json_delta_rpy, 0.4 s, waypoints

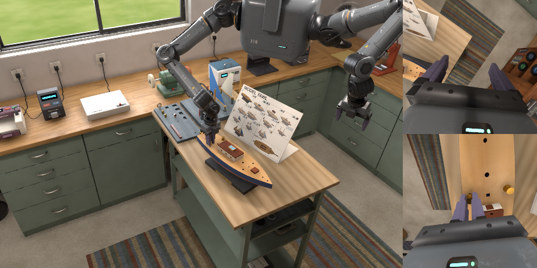R 311 -178 160, 0 0 -100, -92 40 0, 14. L 266 428 459, -34 5 -94, 21 98 -3, 94. Base. Camera 1525 402 1237, -71 -37 -61, -46 89 0

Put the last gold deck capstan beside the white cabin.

{"right": {"position": {"x": -0.1, "y": 0.0, "z": -7.1}, "grip": 0.00}, "left": {"position": {"x": 0.0, "y": -0.1, "z": 0.0}, "rotation": {"roll": 0.0, "pitch": -0.1, "yaw": 0.0}}, "base": {"forward": 0.0, "left": -0.2, "turn_left": 0.0}}
